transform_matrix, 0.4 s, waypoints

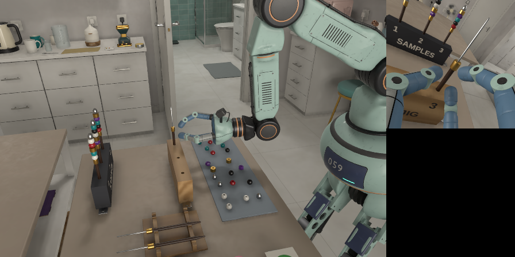R 475 -262 117, 88 -46 -6, -46 -89 2, 23, tips 0 -20 147, 16 10 146, -17 10 146. Base. Camera 816 456 562, -41 -78 -48, -88 48 -3
matrix: 0.060 -0.464 0.884 0.475 -0.008 -0.886 -0.464 -0.262 0.998 0.021 -0.057 0.117; gripper: 0.023; thumb: 0.000 -0.020 0.147; index: 0.016 0.010 0.146; middle: -0.017 0.010 0.146
base: 0.000 0.000 0.000

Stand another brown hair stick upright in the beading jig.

matrix: 0.478 -0.341 0.809 0.515 -0.127 -0.939 -0.321 -0.196 0.869 0.051 -0.492 0.119; gripper: 0.024
